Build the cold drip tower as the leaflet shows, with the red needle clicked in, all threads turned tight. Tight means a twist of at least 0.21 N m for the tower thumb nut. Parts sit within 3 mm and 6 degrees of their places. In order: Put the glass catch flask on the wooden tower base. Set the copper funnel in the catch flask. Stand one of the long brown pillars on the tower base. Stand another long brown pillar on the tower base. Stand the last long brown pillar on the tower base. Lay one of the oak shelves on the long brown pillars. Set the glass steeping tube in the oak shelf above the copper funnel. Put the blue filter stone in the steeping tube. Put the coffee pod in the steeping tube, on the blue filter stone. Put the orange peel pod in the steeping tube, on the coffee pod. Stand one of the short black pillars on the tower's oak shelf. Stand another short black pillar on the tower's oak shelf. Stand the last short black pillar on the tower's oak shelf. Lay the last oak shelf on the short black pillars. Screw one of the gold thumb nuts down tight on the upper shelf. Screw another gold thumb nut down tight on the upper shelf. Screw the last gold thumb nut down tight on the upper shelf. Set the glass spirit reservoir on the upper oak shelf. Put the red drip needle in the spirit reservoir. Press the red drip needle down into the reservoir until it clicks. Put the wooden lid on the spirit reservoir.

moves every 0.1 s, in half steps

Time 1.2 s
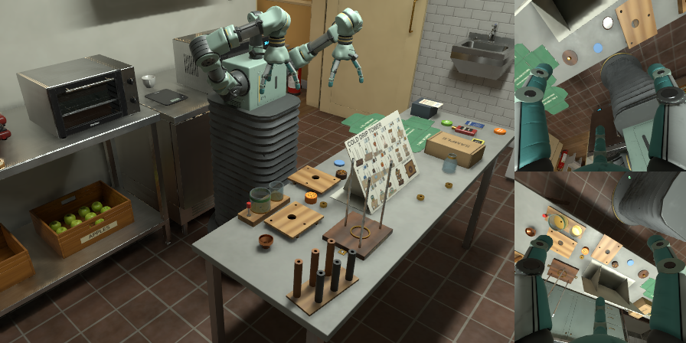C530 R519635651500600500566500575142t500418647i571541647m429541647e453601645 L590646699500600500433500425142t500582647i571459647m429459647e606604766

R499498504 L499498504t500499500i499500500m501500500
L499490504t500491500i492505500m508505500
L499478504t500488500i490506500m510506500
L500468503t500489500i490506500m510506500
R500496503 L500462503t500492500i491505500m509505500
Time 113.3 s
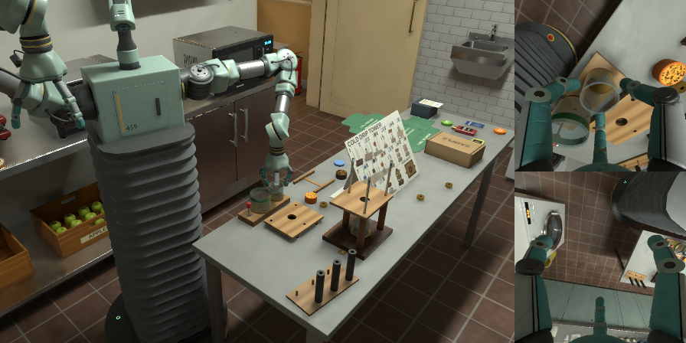C530 R384595486500600500587500550142t500418647i571541647m429541647e320561501 L519726615501600500589500545065t500540646i535480646m465480647e525620667

Lt500496500i496502500m504502500
L497498500t500496500i496502500m504502500
Lt500496500i496502500m504502500
Lt500496500i496502500m504502500
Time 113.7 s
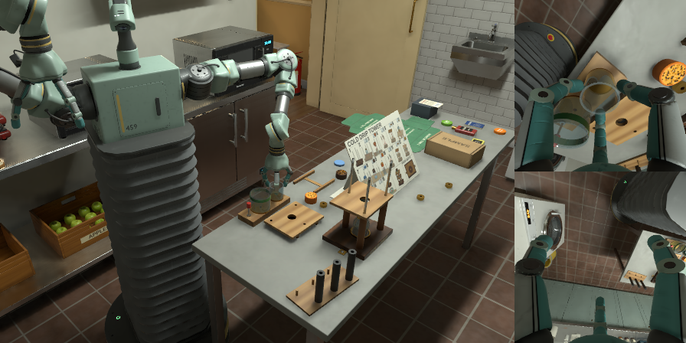C530 R384595486500600500587500550142t500418647i571541647m429541647e319561501 L519727615501600500589500545055t500535646i531482646m469482647e525620667

Lt500501500i501500500m504502500
Lt500498500i496502499m504502499
Lt500491497i488507496m512507496
L497494500t500484495i480511493m518511493
L496478502t500483495i479512492m520512492
L496456502
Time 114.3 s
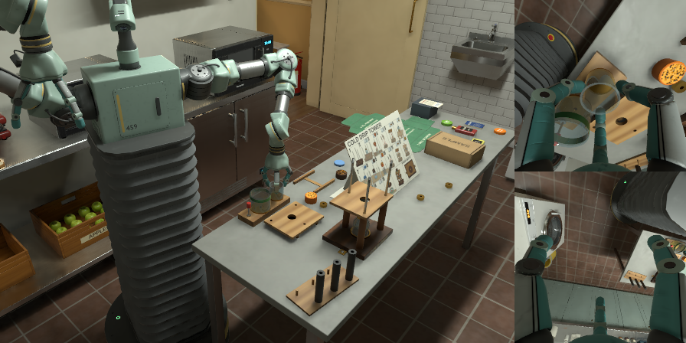C530 R384595486500600500587500550142t500418647i571541647m429541647e319561501 L519725615500600500589500545052t500534646i529483646m471483646e525619667

L497430503i481512492
L499408502e465474544
L497390500e457472553
L496380499
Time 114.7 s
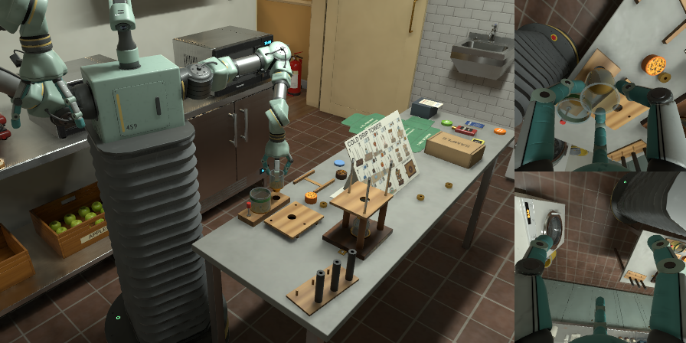C530 R384595486500600500587500550142t500418647i571541647m429541647e319561501 L519710615501600499589500545052t500534646i529483646m471483646e519615674

L494390500
L496412502
L496444502
hold
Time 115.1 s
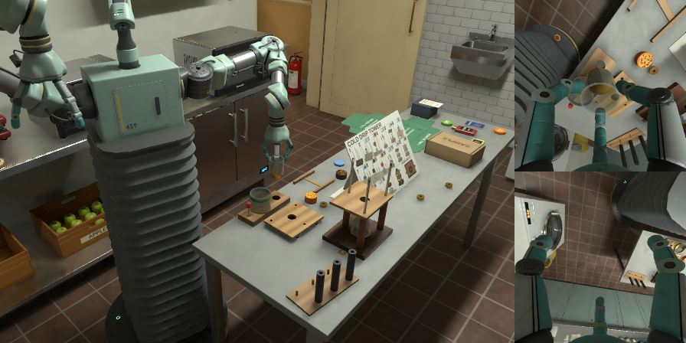C530 R383595486500600500587500550142t500418647i571541647m429541647e319561501 L518697615501600499589500545052t500534646i529483646m471483646e513611680

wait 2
L499496502
hold
L507488495500502500500
L519474484500506500500
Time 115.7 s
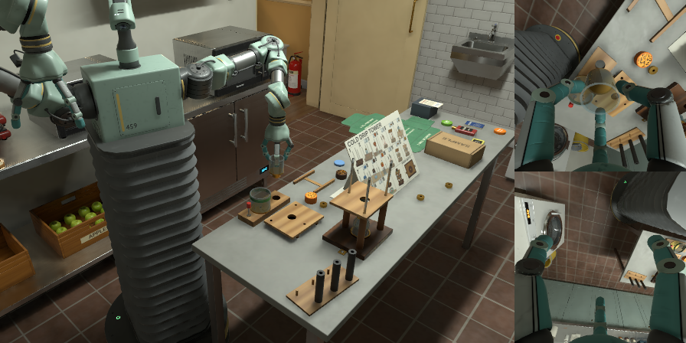C530 R384595486500600500587500550142t500418647i571541647m429541647e319561501 L519696615500600500589500545052t500534646i529483646m471483646e513610681

L537456469500510500500
L555438455500514500500
L569424443500518500500
L577414437500522500500
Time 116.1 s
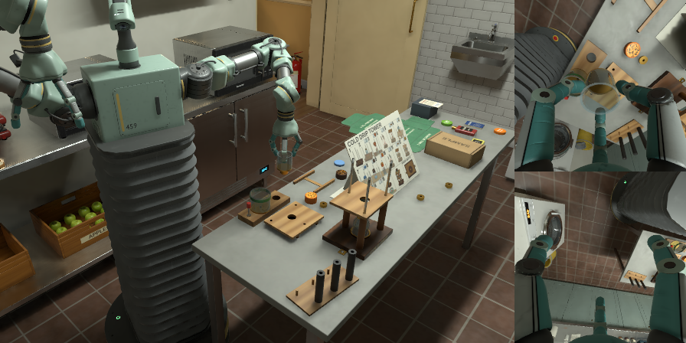C530 R384595486500600500587500550142t500418647i571541647m429541647e319561501 L527688609500600500592500538052t500534646i529483646m471483646e517611676

L579410436500522500500
L579410436500524500500
L579410436500522500500
L579410436500522500500
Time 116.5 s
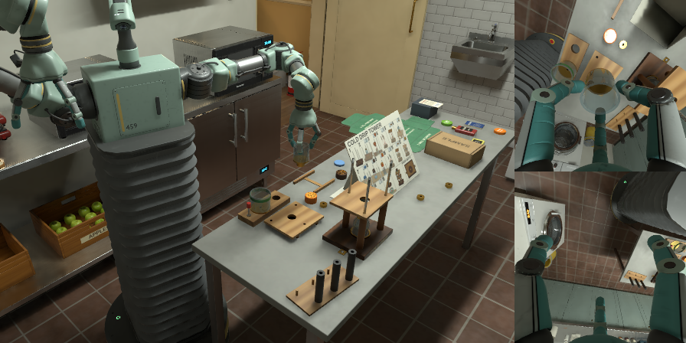C530 R384595486500600500587500550142t500418647i571541647m429541647e319561501 L541673598500600500597500526052t500534646i529483646m471483646e525613667

L580410437500522497500
L579410436500524497500
L580412434498524499500
Re504500498 L580414431500522500500e542508386
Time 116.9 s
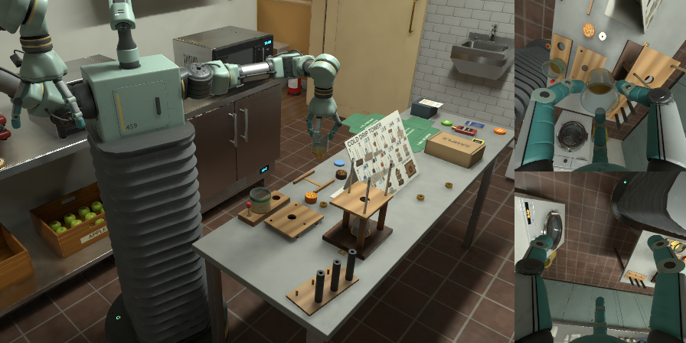C530 R384595486500600500587500550142t500418647i571541647m429541647e319561501 L556659587501600500599499513052t500534646i529483646m471483646e533618652

Re504500498 L582424428500522500500e536484384
L589436426500524500500e527458381
L596452421501524498500e521446376
L602470421500524497500e514442373
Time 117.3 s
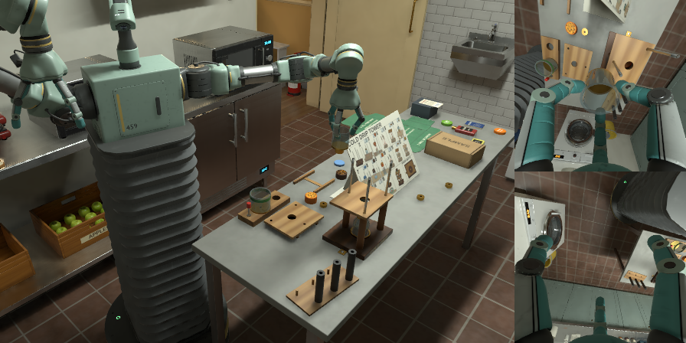C530 R384595486500600500587500550142t500418647i571541647m429541647e319561501 L571649575499600499600501499052t500534646i529483646m471483646e538614632

L599498424500524497500e504456375
L590532432500526497500
L572568446500524497500i482513493
L551602462500522497500
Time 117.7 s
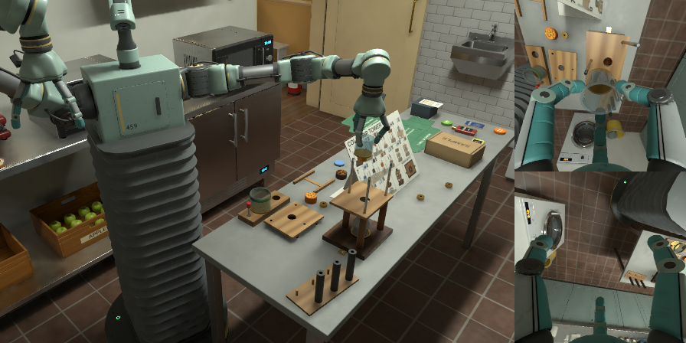C530 R384595486500600500587500550142t500418647i571541647m429541647e319561501 L587652563499600500599501485051t500534646i529483646m471483646e539609612

L529622478498516496500
L513630490
L504620498498504499500
L499598502498502499500
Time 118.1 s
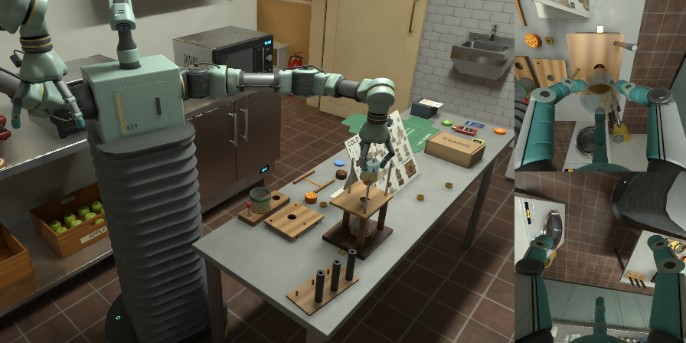C530 R384595486500600500587500550142t500418647i571541647m429541647e319561501 L592673560500600500598500478051t500534646i530484646m472483646e540619608

L496568502
L494536500
Li480511492m518513492
hold
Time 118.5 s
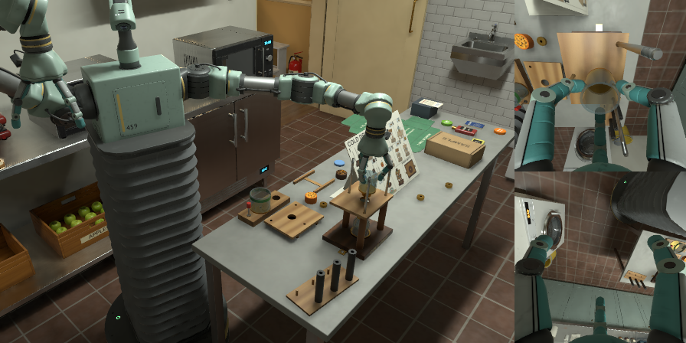C530 R384595486500600500587500550142t500418647i571541647m429541647e319561501 L592682559501600499598499478051t500534646i530484646m471483646e540624609

hold
hold
hold
hold
L495494503
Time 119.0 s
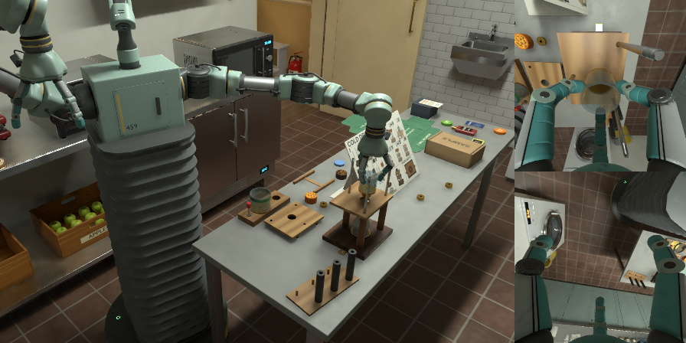C530 R384595486500600500587500550142t500418647i571541647m429541647e319561501 L592682560501600499598499478051t500534646i529483646m471484646e540624609

hold
hold
Li482513493m519512492
hold
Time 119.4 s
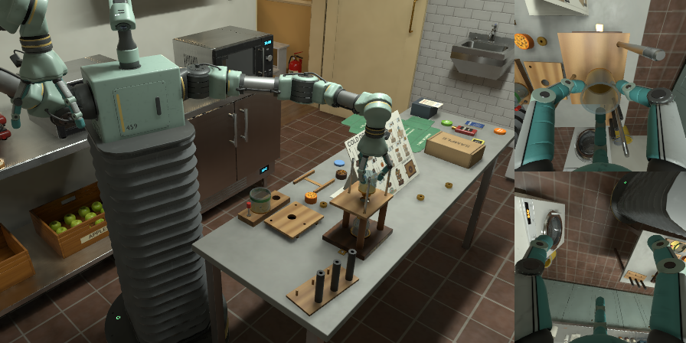C530 R384595486500600500587500550142t500418647i571541647m429541647e319561501 L591682560501600499598499478051t500534646i530483646m471484646e540624609

hold
L493506499
L491518498
L492526501
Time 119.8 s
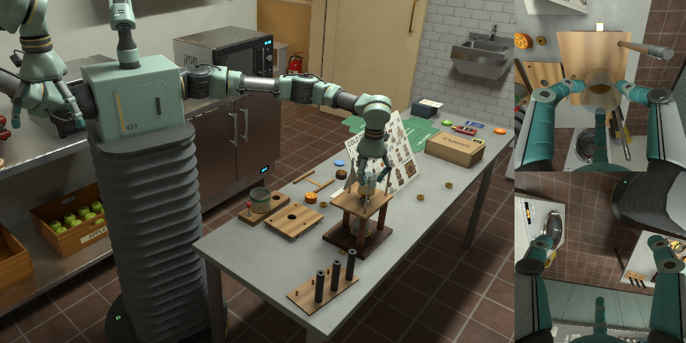C530 R384595486500600500587500550142t500418647i571541647m429541647e319561501 L591684559500600499598499478051t500534646i530484646m471484646e540625609

L494524500
L496522502
L496520502
L496520502
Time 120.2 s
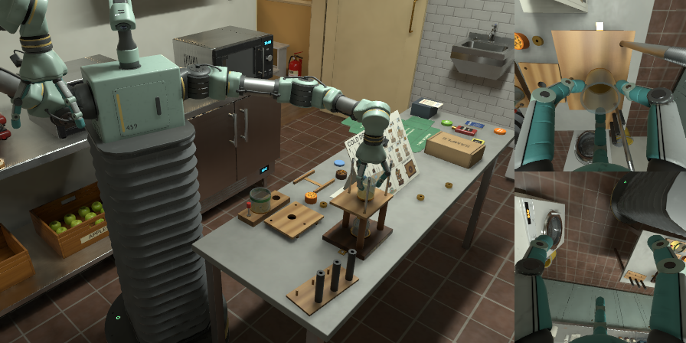C530 R384595486500600500587500550142t500418647i571541647m429541647e319561501 L591689560500600499598499478051t500534646i530484646m471484646e539627609

L494518500
L496512499
hold
L496500502
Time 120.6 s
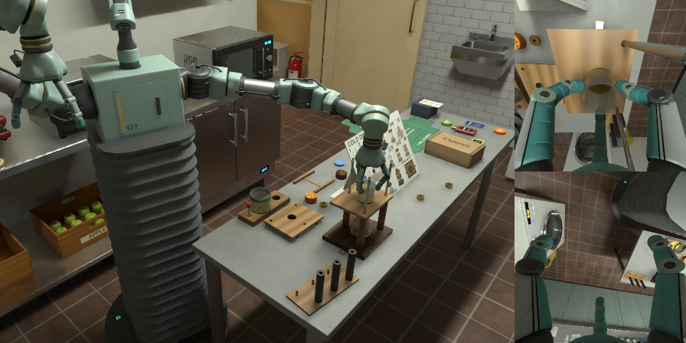C530 R384595486500600500587500550142t500418647i571541647m429541647e319561501 L591691559500600499598499478051t500534646i530484646m471484646e539629609

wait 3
Lt500487496i485509495m514509495
Lt500496499i495503499m505503499
Lt500501500i501500500m499500500
Lt500502500i502499500m498499500
Lt500503500i503499500m498499500
Lt500504500i503498500m497498500
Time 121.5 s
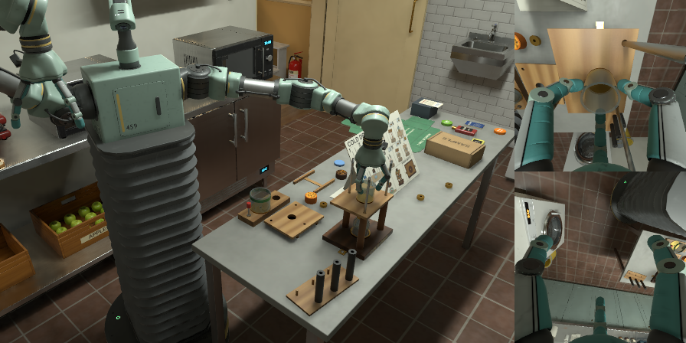C530 R384595486500600500587500550142t500418647i571541647m429541647e319561501 L591691559501600499598499478058t500538646i532482646m469482647e539629609

Lt500510500i508495500m491494500
Lt500508500i508495500
hold
Lt500502500
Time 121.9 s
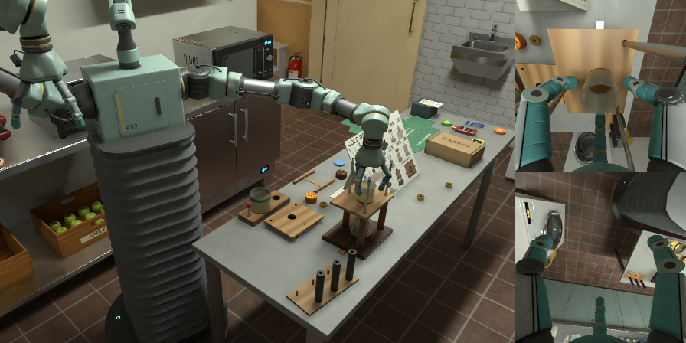C530 R384595486500600500587500550142t500418647i571541647m429541647e319561501 L591691559501600499598499478076t500546646i540477646m460477647e539629609

hold
Lm499500500
L496492502
L496476502
L496452502
L497424500
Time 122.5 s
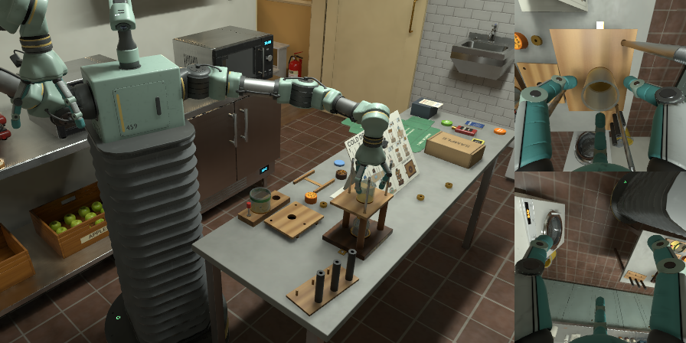C530 R384595486500600500587500550142t500418647i571541647m429541647e319561501 L591689560501600499598499478077t500547646i541477646m460477647e539627610

L497400500
L496386502
L496382502
L496398502
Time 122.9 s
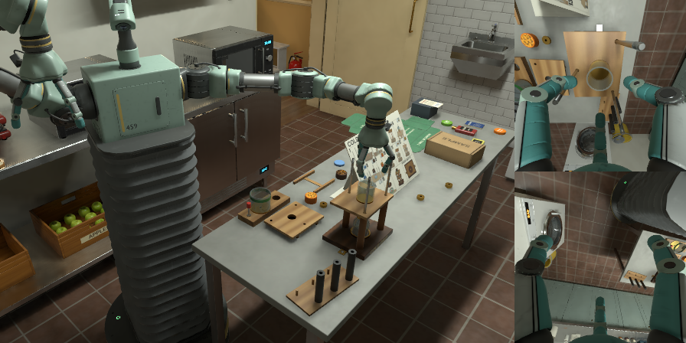C530 R384595486500600500587500550142t500418647i571541647m429541647e319561501 L591672560501600499598499478077t500547646i541477646m460477647e540619610

L494418500
L496448502
hold
hold
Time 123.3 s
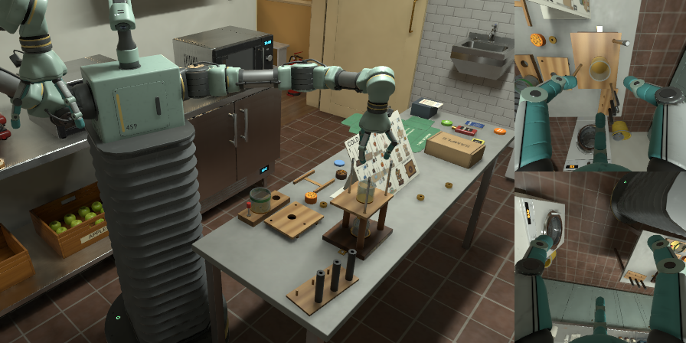C530 R384595486500600500587500550142t500418647i571541647m429541647e319561501 L591661559501600499598499478077t500547646i541477646m460477647e540613608

hold
hold
B498503497
B494513488
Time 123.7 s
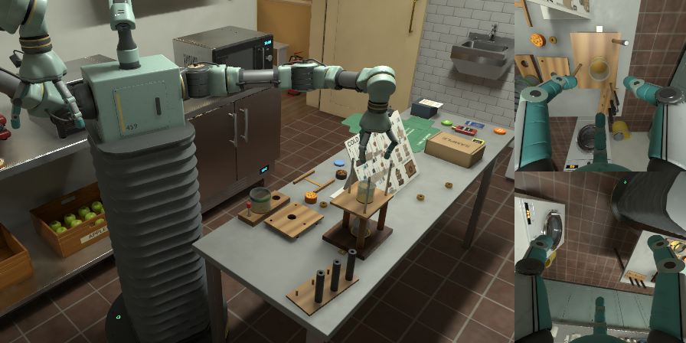C530 R383595486500600500587500549142t500418647i571541647m429541647e319561502 L591661559501600499597499477077t500547646i541477646m460477647e540613608

B489527475
B484540463
B480547457
B479550456
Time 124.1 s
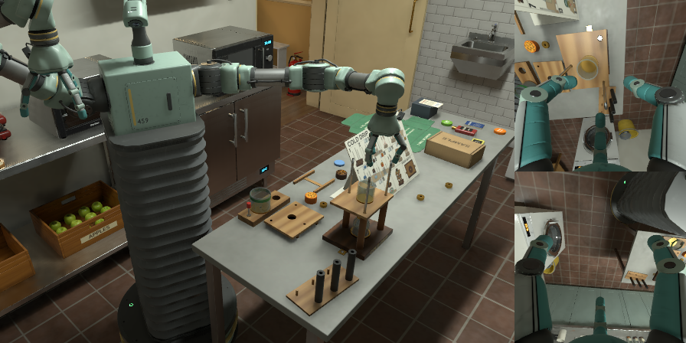C530 R383595504500600500592500539142t500418647i571541647m429541647e320560523 L597661552501600499594499467077t500547646i541477646m460477647e550613608

B481546459
B484538465
B489525476
B496511489
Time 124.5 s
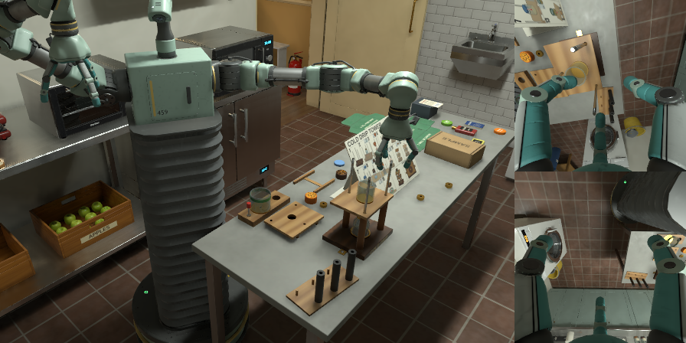C530 R386594519499600499595501531142t500418647i571541647m429541647e324561545 L603662547500600499591500458077t500547646i541477646m460477647e562613604

hold
hold
hold
hold
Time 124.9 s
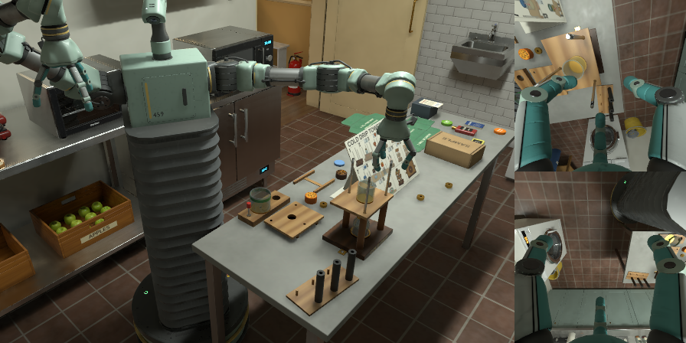C530 R382595516500600500595500530142t500418647i571541647m429541647e324561546 L601661545501600500591499458077t500547646i541477646m460477647e562613604

hold
hold
hold
hold
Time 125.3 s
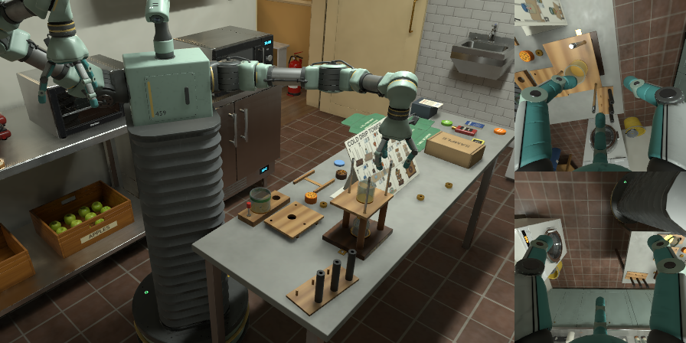C530 R385594518499600500595501531142t500418647i571541647m429541647e324561546 L603661547500600499591499458077t500547646i541477646m460477647e562613605

hold
hold
hold
hold
